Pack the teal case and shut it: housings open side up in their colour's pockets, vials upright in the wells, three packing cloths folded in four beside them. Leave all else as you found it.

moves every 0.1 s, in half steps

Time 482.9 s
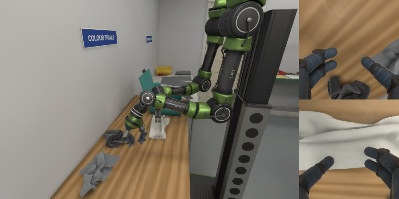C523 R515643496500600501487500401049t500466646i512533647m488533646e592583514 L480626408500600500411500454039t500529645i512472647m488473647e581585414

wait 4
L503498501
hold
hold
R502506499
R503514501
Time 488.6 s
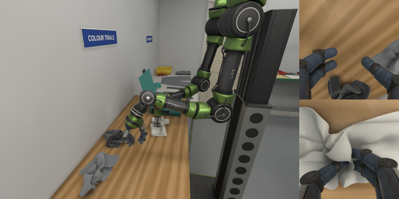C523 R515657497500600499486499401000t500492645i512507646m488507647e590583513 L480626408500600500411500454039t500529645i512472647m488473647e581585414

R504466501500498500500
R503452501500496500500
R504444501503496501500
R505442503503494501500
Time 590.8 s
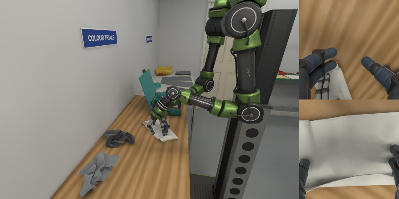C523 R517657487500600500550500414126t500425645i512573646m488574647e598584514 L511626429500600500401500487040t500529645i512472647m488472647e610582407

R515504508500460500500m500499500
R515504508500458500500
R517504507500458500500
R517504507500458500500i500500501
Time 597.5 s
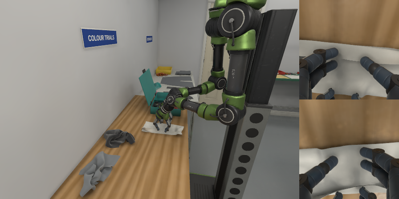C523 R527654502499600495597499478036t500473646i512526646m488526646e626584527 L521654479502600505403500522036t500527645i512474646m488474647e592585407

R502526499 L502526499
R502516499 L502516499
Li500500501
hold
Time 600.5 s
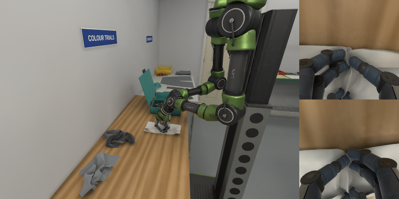C523 R527657502499600495597500478000t500493645i512506645m488505647e625584527 L521657479501600505403500522000t500508643i512486644m488496646e591585407

hold
hold
R503492501 L501496497t500483491i500508497
R503480501 L503482497
R501462502 L504464499
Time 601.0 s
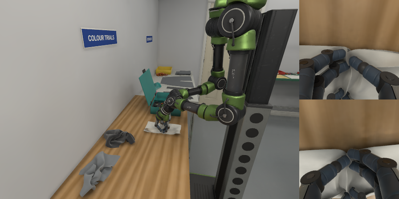C523 R527656502499600495597500478000t500493645i512506645m488505647e626584527 L521656479501600505403500522000t500508643i512487644m488495646e592585407

R500448500 L504448499
R503440501 L504440499
R502438499 L504436499
R502436499 L504436501
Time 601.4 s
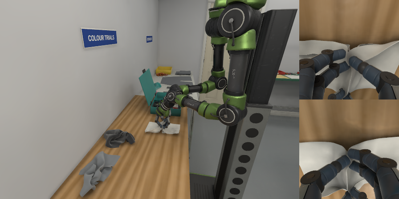C523 R527647502499600495597500478000t500493645i512506645m488505647e627584527 L521647479501600505403500522000t500508643i512487644m488495646e593585406

R502436499 L504436501
R502436499 L504438499
R502436499 L504436499
R502436499 L504436499
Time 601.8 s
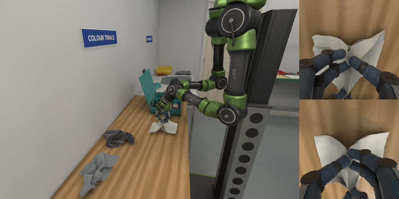C523 R527636502499600495597500478000t500493645i512506645m488505647e627584527 L521636479501600505403500522000t500508643i512487644m488495646e593585405

R502436499 L504436499
R502438499 L504438499
R504438499 L504438499
R506438498 L506438498
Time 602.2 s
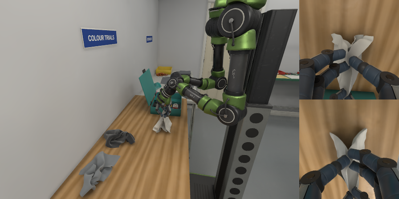C523 R527627502499600495597500478000t500493645i512506645m488505647e626584527 L522627479501600505403500522000t500508643i512487644m488495646e592585406

R508438499 L508438498
R512438498 L513438496
R520438496 L520438496
R525440494 L527440493
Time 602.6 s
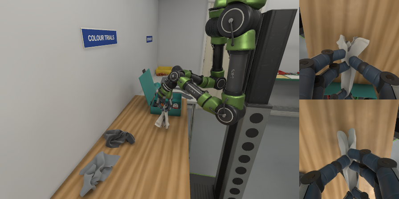C523 R529615502499600495597500478000t500493645i512506645m488505647e625584527 L524615478501600505403500522000t500508643i512487644m488495646e591585407

R531446492 L533446492
R539452492 L539452492
R545460490 L543460490
R543468490 L543468490
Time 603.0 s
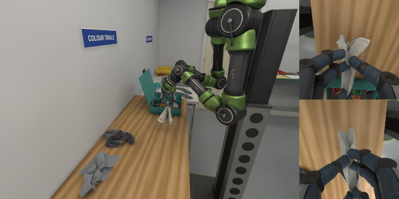C523 R534607500499600495597500478000t500493645i512506645m488505647e626584528 L528607477501600505403500522000t500508643i512487644m488495646e592585405

R537478492 L537478490
R523488495 L525488494
hold
R504498499
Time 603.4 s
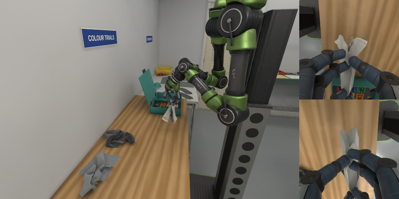C523 R539603499499600495597500478000t500493645i512506645m488505647e629583530 L534603476501600505403500522000t500508643i512487644m488495646e592584403

hold
hold
hold
hold
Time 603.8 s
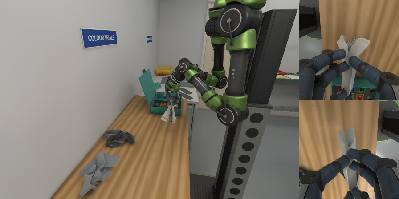C523 R539603499499600495597500478000t500493645i512506645m488505647e628583530 L534603476501600505403500522000t500508643i512487644m488496646e592584403

hold
hold
hold
hold
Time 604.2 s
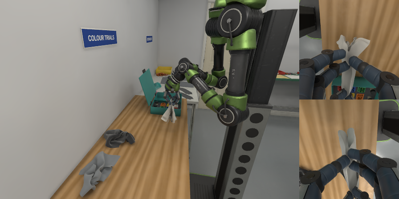C523 R539603499499600495597500478000t500493645i512506645m488505647e628583530 L534603476501600505403500522000t500508643i512487644m488496646e592584403

hold
hold
B498495500
B493484501
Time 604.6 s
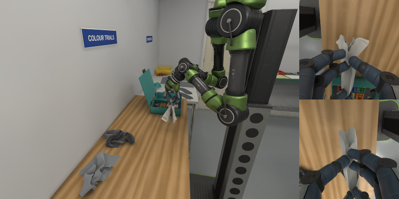C523 R539603499499600495597500478000t500493645i512506645m488505647e629583531 L534603476501600505403500522000t500508643i512487644m488496646e593584404

B488471501
B484460501
B480451501
B477444502
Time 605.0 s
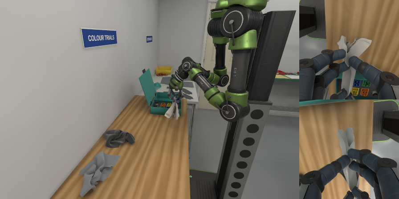C523 R547603510499600496598500478000t500493645i512506645m488505647e639583544 L542603486502600505402500522000t500508643i512487644m488496646e602584417

B475440502
B476440502
B477442502
B479448502
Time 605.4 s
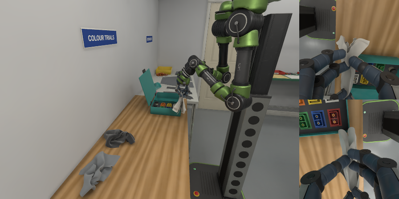C523 R565603535499600495598500478000t500493645i512506645m488505647e653583566 L560603512501600505402500521000t500508643i512487644m488496646e618584439

B481456502
B486466501
B491477501
B496489500
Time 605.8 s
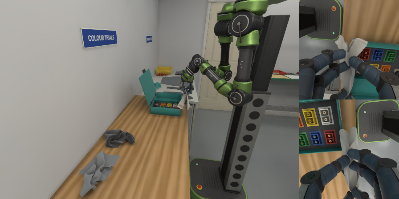C523 R574603548499600495598500479000t500493645i512506645m488505647e662583580 L569603525501600504402500521000t500508643i512487644m488495646e628584452

B499492500
B500486500
B500473500
B499462500
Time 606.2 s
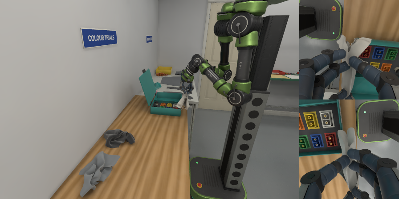C523 R574603551499600496598500479000t500493645i512506645m488505647e664583586 L570604528502600506402500521000t500508643i512487644m488496646e629584459

B499452500
B498444500
L503498503 B498439499
B499438499
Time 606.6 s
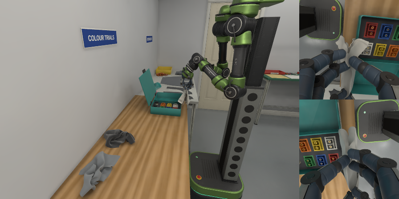C523 R581603576499600495598500479000t500493645i512506645m488505647e670583608 L576603553501600505402500521000t500508643i512487644m488495646e635584481

B499439500
B499441500
B499446500
B499454500
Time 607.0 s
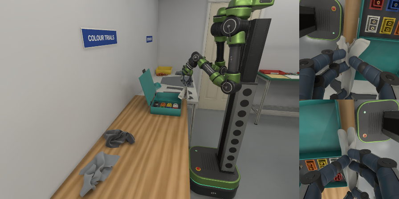C523 R585603597499600495598500479000t500493645i512506645m488505647e675583632 L581603574501600505402500521000t500508643i512487644m488495646e640584504

B499463500
B500473499
B500485500
hold
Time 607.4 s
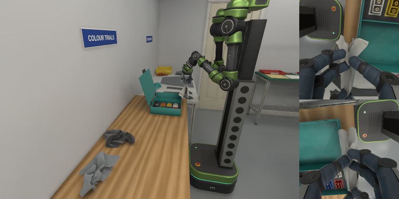C523 R589603613499600495598500479000t500493645i512506645m488505647e678583643 L585603589501600504402500521000t500508643i512487644m488495646e643584516

hold
hold
hold
hold
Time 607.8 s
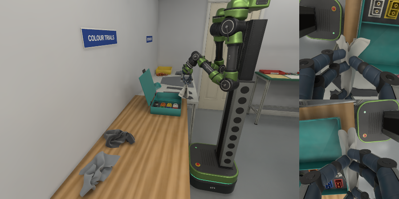C523 R589603610499600495598500479000t500493645i512506645m488505647e678583643 L584603587501600505402500521000t500508643i512487644m488495646e643584516

hold
hold
hold
hold
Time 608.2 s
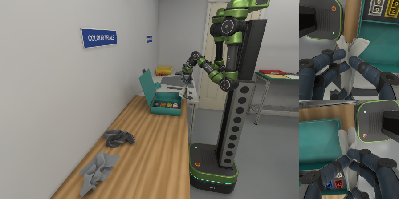C523 R589603612499600495598500479000t500493645i512506645m488505647e678583643 L584603588501600505402500521000t500508643i512487644m488495646e643584516

hold
hold
hold
hold
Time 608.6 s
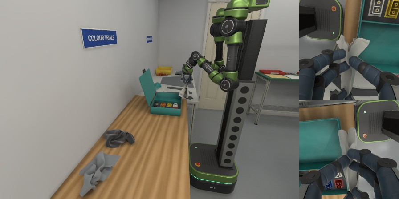C523 R589603611499600495598500479000t500493645i512506645m488505647e678583643 L584603588501600505402500521000t500508643i512487644m488495646e643584516

hold
hold
hold
R513504496 L514504498
R525512494 L526512496
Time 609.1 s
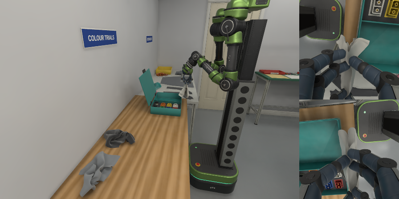C523 R589603611499600495598500479000t500493645i512506645m488505647e678583644 L585604588501600505402500521000t500508643i512487644m488495646e643584516

R540524494 L538522494
R544532492 L541532491
R537540492 L534540493500502500500
R522546495500502500500 L520546496
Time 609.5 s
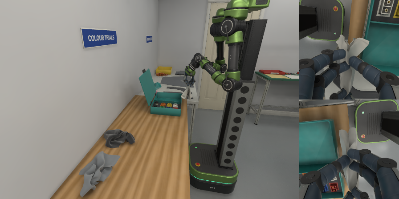C523 R595607610499600495598500479000t500493645i512506645m488505647e684581649 L590607587501600505402500521000t500508643i512487644m488495646e646583510

R502552499 L500552500
R487556504 L486556502502500499500
R473548507 L473548507
R464534507 L466534507
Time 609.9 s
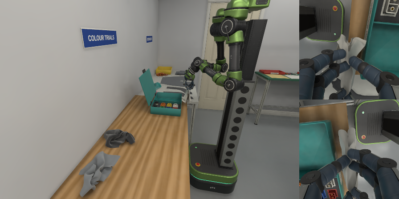C523 R595617610499600495598500478000t500493645i512506645m488505647e686580649 L589617587502600505402501522000t500508643i512487644m488495646e647583508

R457520510 L457520510
R449514510 L449512510
R441510513 L441510513
R437508514 L437508514
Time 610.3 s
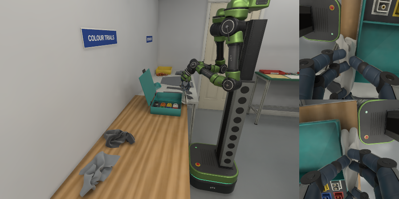C523 R587620612499600495598500478000t500493645i512506645m488505647e681582644 L582620589502600505402501522000t500508643i512487644m488495646e646584514

R439510513 L439512513
R441514513500500500500 L441514513500500500500
R445518513499500498500 L445518511499500498500
R449520512499500496500 L447520511
